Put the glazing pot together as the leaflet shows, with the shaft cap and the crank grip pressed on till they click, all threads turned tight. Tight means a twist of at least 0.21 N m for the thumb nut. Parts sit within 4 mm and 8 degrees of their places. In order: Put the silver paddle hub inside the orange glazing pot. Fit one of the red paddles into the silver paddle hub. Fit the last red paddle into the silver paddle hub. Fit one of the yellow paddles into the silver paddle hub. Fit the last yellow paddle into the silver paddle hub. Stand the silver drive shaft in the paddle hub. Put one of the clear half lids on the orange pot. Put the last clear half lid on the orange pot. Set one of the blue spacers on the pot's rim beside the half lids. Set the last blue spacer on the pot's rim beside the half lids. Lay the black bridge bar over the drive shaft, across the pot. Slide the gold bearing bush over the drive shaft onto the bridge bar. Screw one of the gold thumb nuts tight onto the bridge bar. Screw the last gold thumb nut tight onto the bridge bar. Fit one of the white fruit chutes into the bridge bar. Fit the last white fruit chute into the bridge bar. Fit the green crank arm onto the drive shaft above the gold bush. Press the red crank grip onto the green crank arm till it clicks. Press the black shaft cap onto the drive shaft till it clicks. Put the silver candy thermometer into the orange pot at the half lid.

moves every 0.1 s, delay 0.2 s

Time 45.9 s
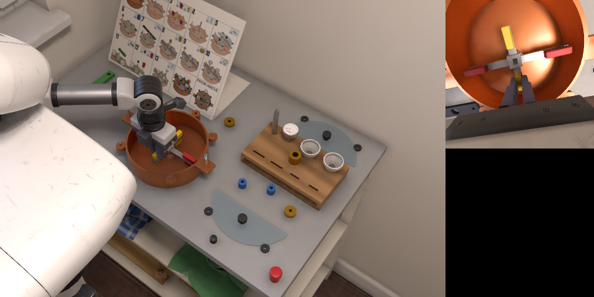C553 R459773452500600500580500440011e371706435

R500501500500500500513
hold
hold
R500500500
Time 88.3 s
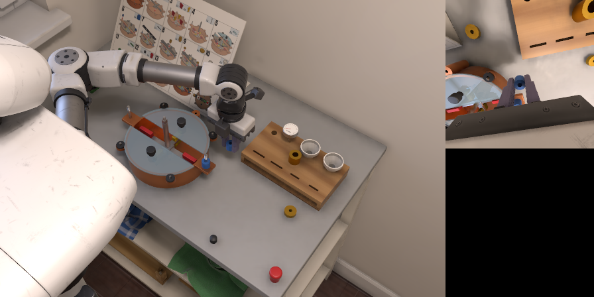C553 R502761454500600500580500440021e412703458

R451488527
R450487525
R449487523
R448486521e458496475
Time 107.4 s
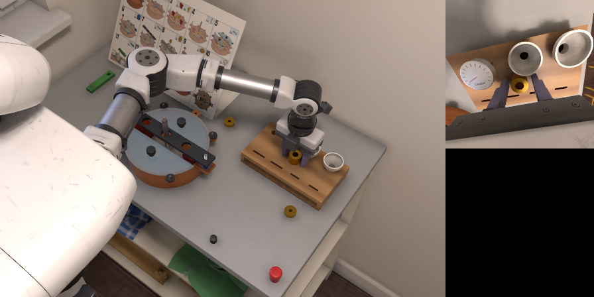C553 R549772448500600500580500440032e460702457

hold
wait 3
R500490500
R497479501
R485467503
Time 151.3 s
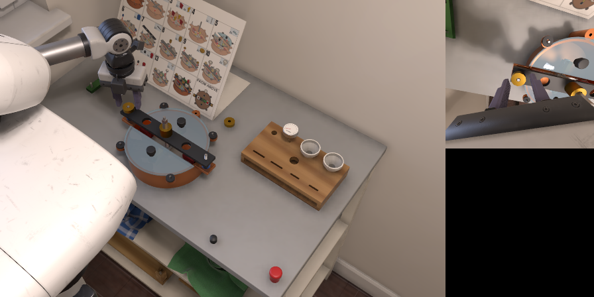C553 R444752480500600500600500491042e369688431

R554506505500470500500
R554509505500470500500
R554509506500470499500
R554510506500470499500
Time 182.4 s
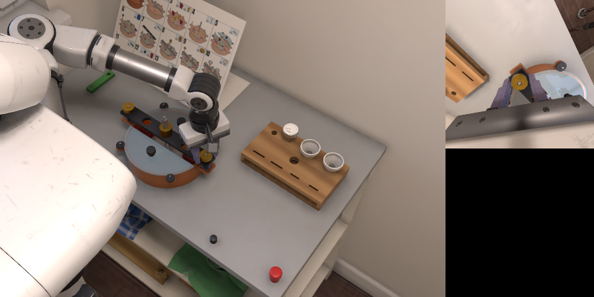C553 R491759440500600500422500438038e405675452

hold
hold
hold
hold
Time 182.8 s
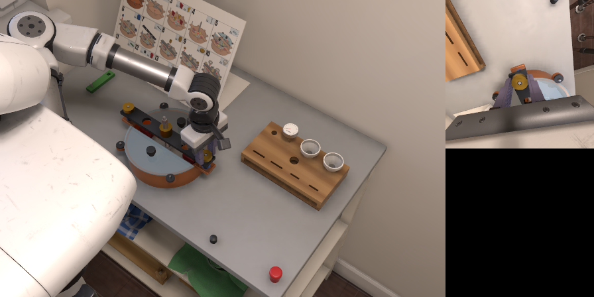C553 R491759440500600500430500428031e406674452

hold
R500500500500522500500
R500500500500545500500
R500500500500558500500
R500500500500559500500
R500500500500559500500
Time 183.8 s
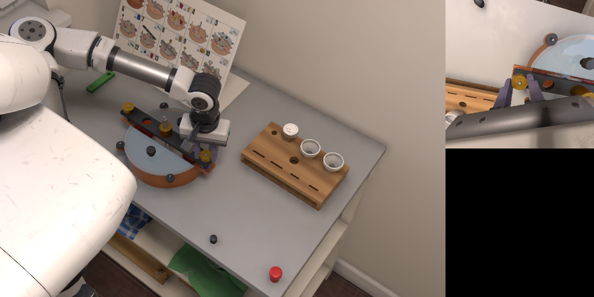C553 R491759440500600500408500540031e405679453

R499500500500559501500
R498500500500559501500
R498500500500559501500
R498500500500560500500
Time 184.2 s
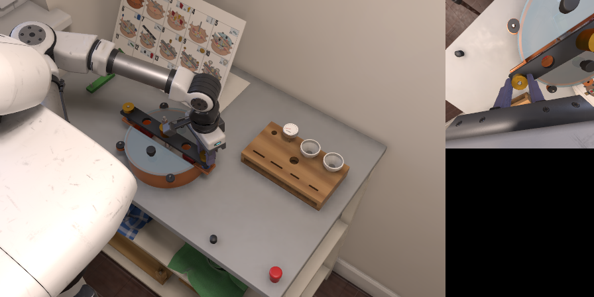C553 R491759440500600500476500597031e404683454

R498500501500560500500
R498500501501559501500
R498500501501559501500
R498500501501559500500
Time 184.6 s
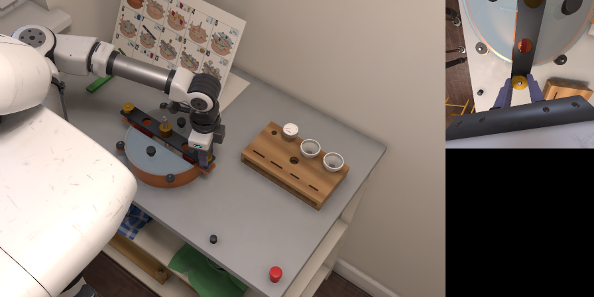C553 R491759440500600500555500583031e404685454

R498500501500559500500
R499500502501559500500
R499500502501559500500e497509501
R499500502501559500500
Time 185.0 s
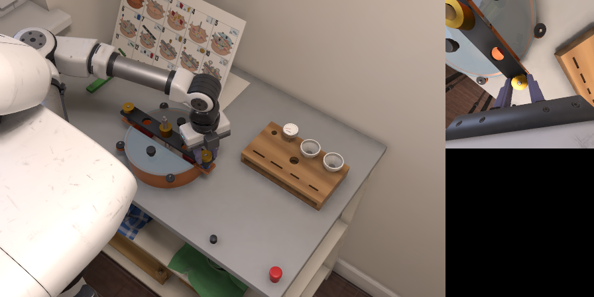C553 R491759440500600500596500526031e403687454

R499500502500559500500
R499500502500559500500
R500500502500555500500
R500500502500536500500
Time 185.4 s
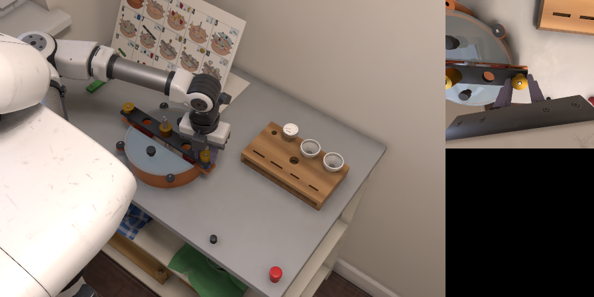C553 R491759440500600500579500439031e403689455

R500500501501516500500
hold
hold
R500500501500510500500
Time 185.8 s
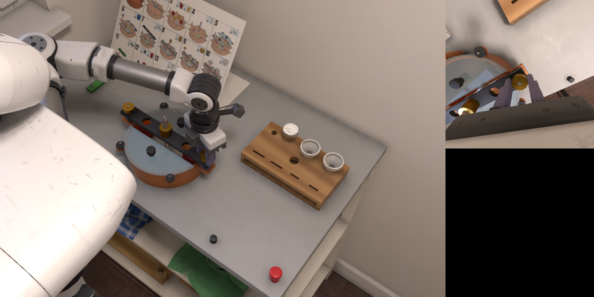C553 R491759440500600500557500418031e403690455

R500500501500517500500
R500500501500514500500
hold
R499500501500502500500
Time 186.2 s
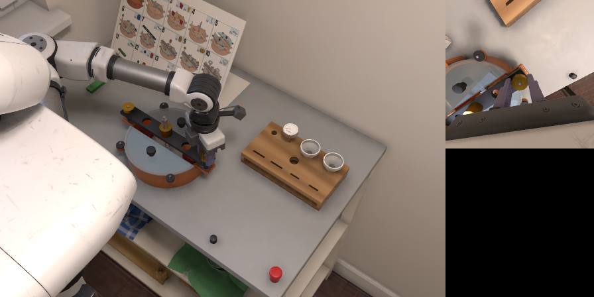C553 R491759440500600500545500411031e403690455

hold
hold
R499500500500509500500
R499500500500516500500
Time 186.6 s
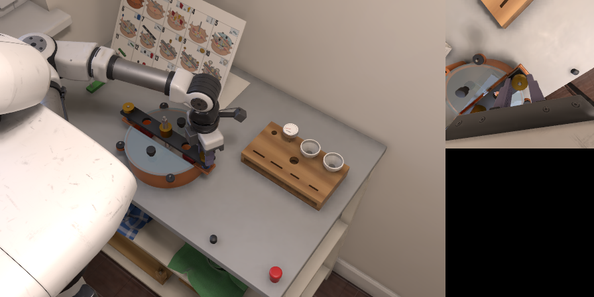C553 R491759440500600500543500410031e403690455

R499500501500514500500
R500500501
hold
hold
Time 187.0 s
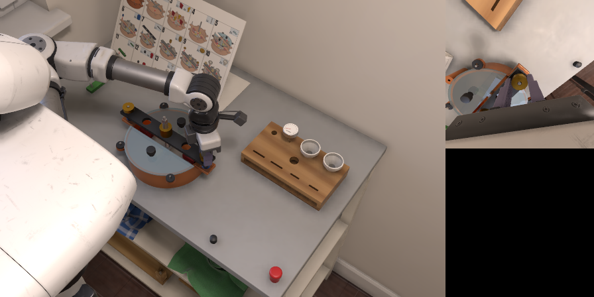C553 R491759440500600500528500404030e403690455

R500500501501509500500
R500500501501516500500
R500500501500513500500
R500500501500505500500
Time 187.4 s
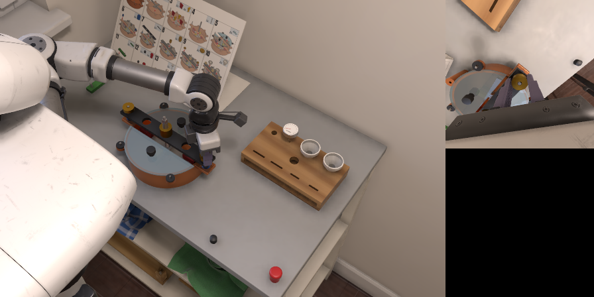C553 R491759440500600500521500402030e403690455

hold
hold
R500500501500501500510
R500500501500501500509
hold
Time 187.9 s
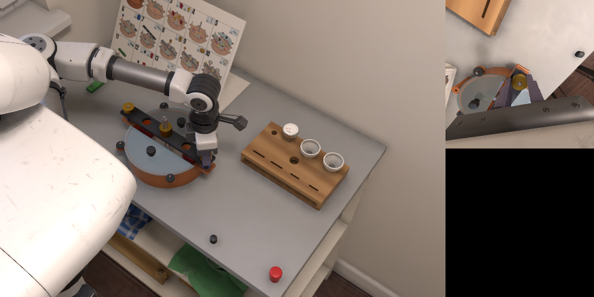C553 R491759440500600500513500401031e403691455

hold
R500500499500488500500
R500500499500467500500
R500500500500451500500
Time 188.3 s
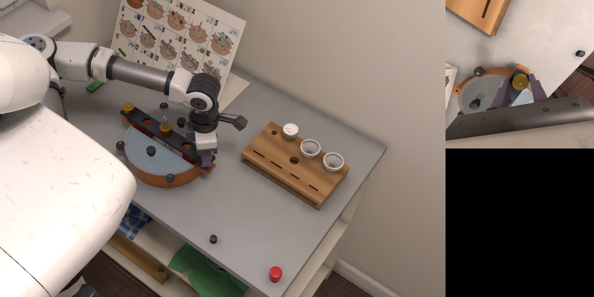C553 R491759440500600500518500402038e403690455

R500500500500445500500
R500500500500443500500e500499500
R500500500500443500500
R500500500500443500500
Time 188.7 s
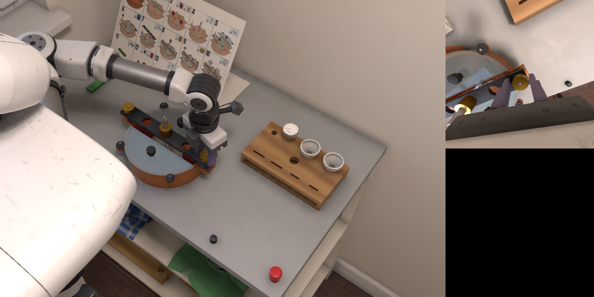C553 R491759440500600500578500438038e403689455

R500500500500444500500
R500500500500444500500
R500500500500444500500
R500500500500443500500
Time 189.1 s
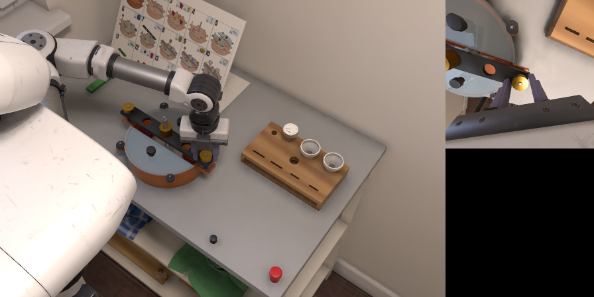C553 R491759440500600501599500511038e403687454

R500500500500443499500
R500500500500455499462
R499500500500476500500
hold
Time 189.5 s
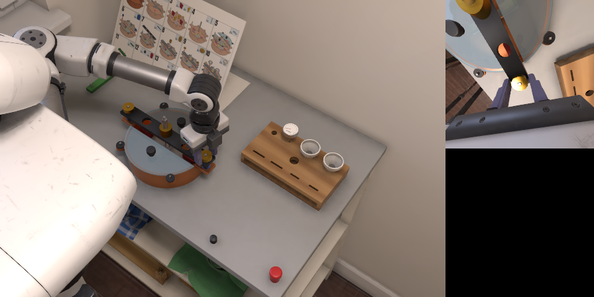C553 R491759440500600501563500578038e404685454

R500500500
hold
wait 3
R500500500500509500500
R500500500500516500500
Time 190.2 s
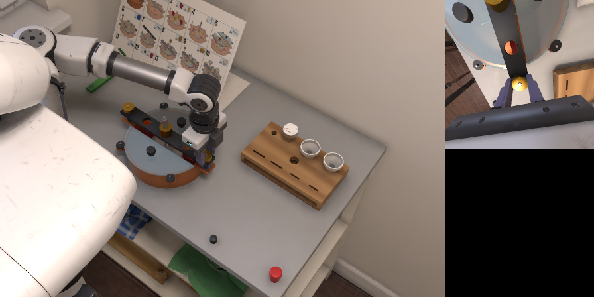C553 R491759440500600501561500579029e404685454

R500500500500514500500
R500500500500508500500
hold
hold
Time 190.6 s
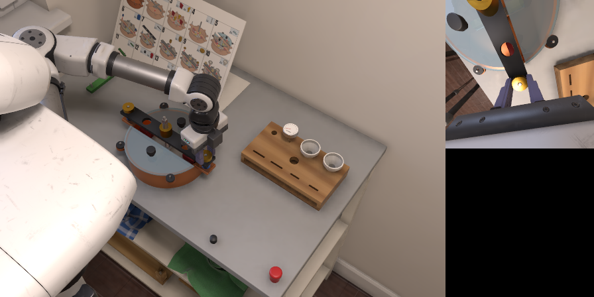C553 R491759440500600501571500571029e404685454

R500500500500502500513
hold
hold
hold
hold
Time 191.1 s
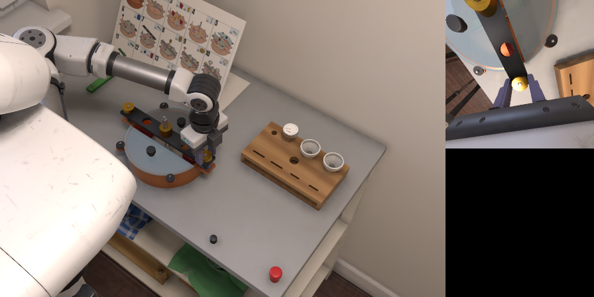C553 R491759440500600501572500570042e404685454

hold
R500491500
R503482500
R515476500500503500500
R529478500500506500524
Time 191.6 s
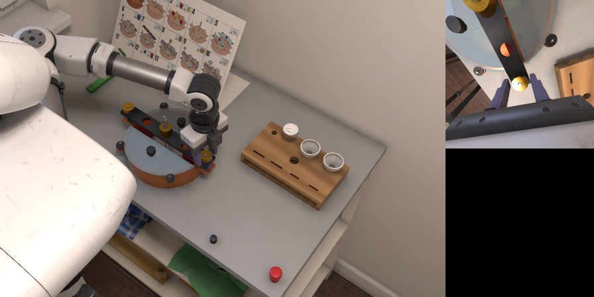C553 R491757440500600500572500569042e403683454

R544486501500508500500
R552495502500509500500
R555501501500510500500
R555504501500511500500
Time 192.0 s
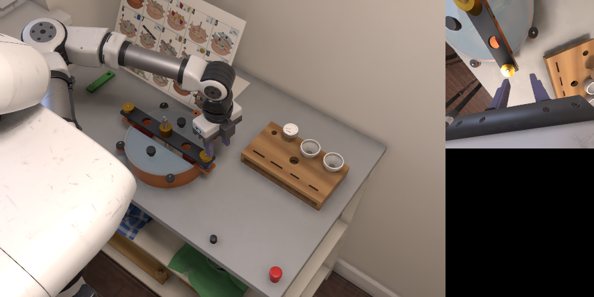C553 R504750441500600500578500563042e419681458

R555505501500511500500
R556505502500510499500
R555505502500510499500
R555505502500510499500
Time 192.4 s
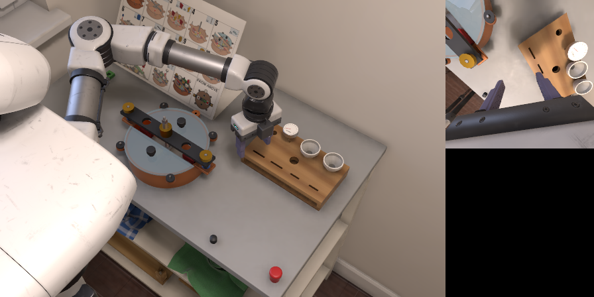C553 R526751441499600500586501550066e442684459

R555504502500511500500
R555505502501510500500
R555507502501510499500
R553509502501510499500
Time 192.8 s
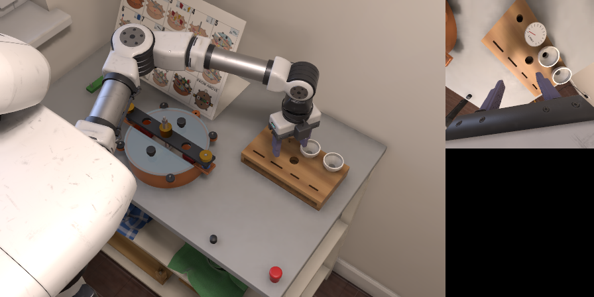C553 R551753442499600499593501536066e463688456

R546513502500509499500
R536517501500507499500
R522518502
R510515502501502500500
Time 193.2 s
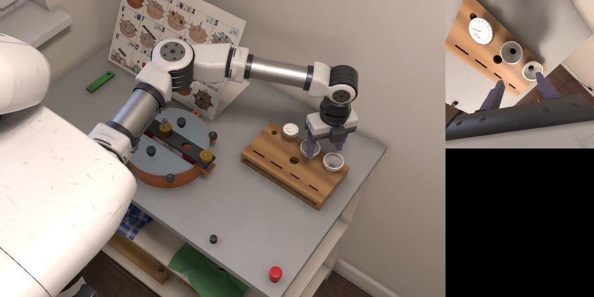C553 R570758443500600499597501524066e481693448

R503508501
hold
R500500500
hold
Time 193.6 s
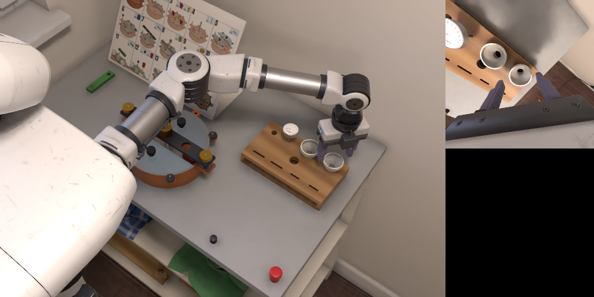C553 R573762443499600500597501522066e484695447

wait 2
R500509500
R500518501
R500522501
R501518500
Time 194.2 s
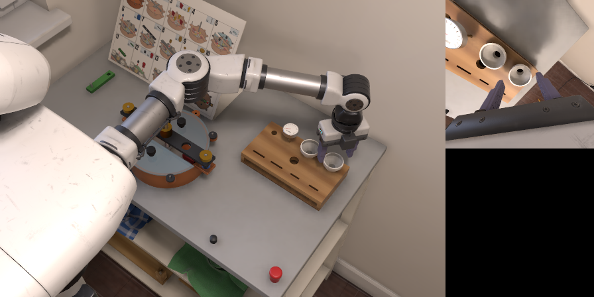C553 R573764443500600500597500522066e484697447

R501510500500499499500
hold
hold
R500500499500500500495
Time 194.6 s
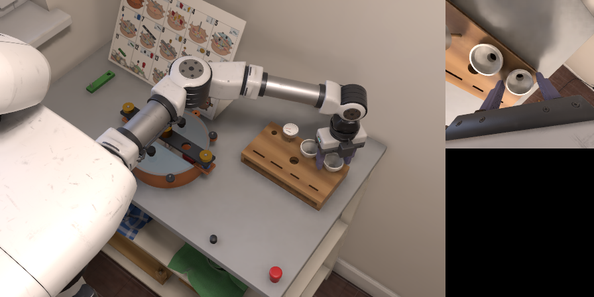C553 R573770443500600500597500523066e484699447

hold
hold
R500499500500500500495
R500499500500500500495
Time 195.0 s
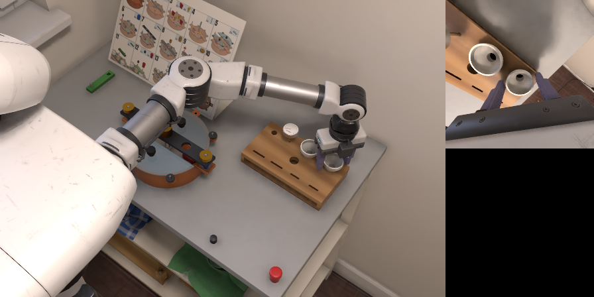C553 R573770443500600500597500523059e484699447

R500500500500500500495
R500500500500500500495
R500500500500500500495
R500500500500500500495
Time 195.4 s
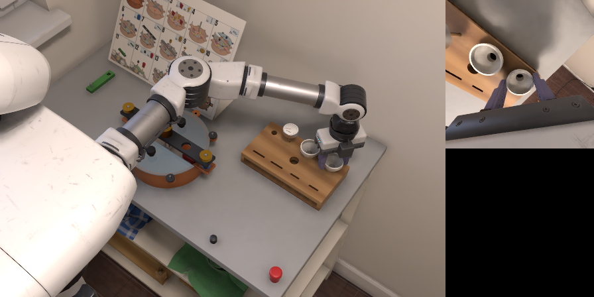C553 R573770443500600500597500523051e484699447

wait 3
R500491500
R498480501
R488470501500502500500
R475467502500503500500
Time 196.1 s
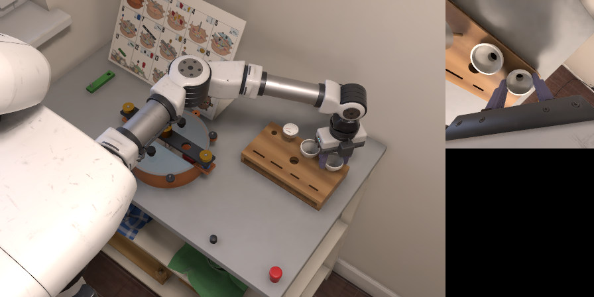C553 R573766443500600500597500523051e483697447

R460472504500504500500
R450480505499505500500
R444488505499506501500e448493520
R443491504499506501500
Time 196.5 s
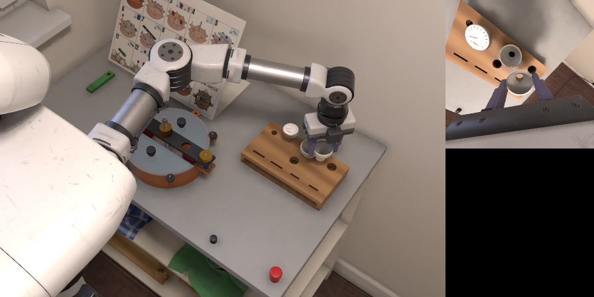C553 R556755445501600500599499517051e469690454

R443492504500506501500
R443492505500506501500
R443491505500506501500
R443492505500506500500
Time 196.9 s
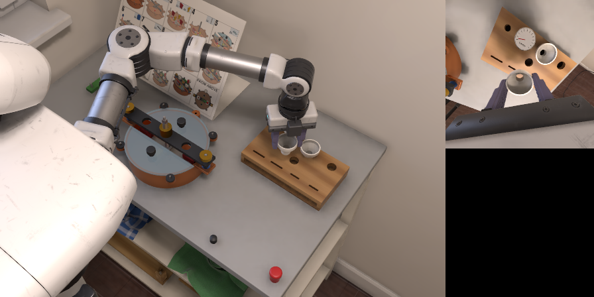C553 R536752446500600501600500510051e447687459

R442492504499507500500
R442492504499506500500
R443492505500506501500
R443492505500506501500
